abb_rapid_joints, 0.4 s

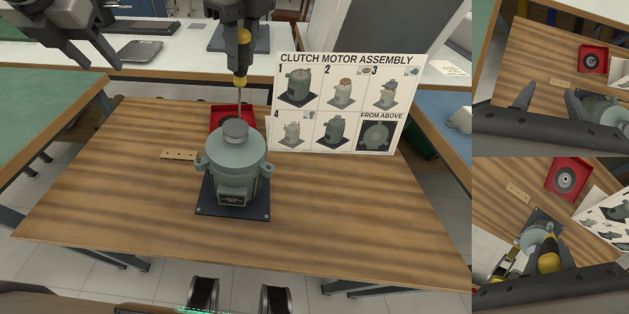R joints 117 -1 -101 59 -61 94 11, 480 39 330, 0 0 -100, 74 -67 0, 29. L joints 108 68 -86 109 -93 90 43, 468 320 318, 41 2 -91, 3 -100 0, 56. Torso joints 362. Base. Head 6 51. Camera 115 8 490, 63 7 -78, 11 -99 0
T_ROB_R: MoveAbsJ [116.8,-1.1,-101.1,59.1,-61.2,94.4,10.8], vmax, fine, tool0;
T_ROB_R: g_MoveTo 29.0;
T_ROB_L: MoveAbsJ [108.0,68.1,-85.5,109.3,-93.1,90.4,42.6], vmax, fine, tool0;
T_ROB_L: g_MoveTo 56.4;
Set_torso [362.3];
Set_base [0.0,0.0,0.0];
Set_head [6.2,50.9];

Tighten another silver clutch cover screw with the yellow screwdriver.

T_ROB_R: MoveAbsJ [120.2,-2.5,-108.3,58.8,-54.6,90.8,63.7], vmax, fine, tool0;
T_ROB_R: g_MoveTo 0.5;
T_ROB_L: MoveAbsJ [107.9,68.1,-85.6,109.2,-93.1,90.3,42.5], vmax, fine, tool0;
Set_base [-0.1,0.0,0.0];
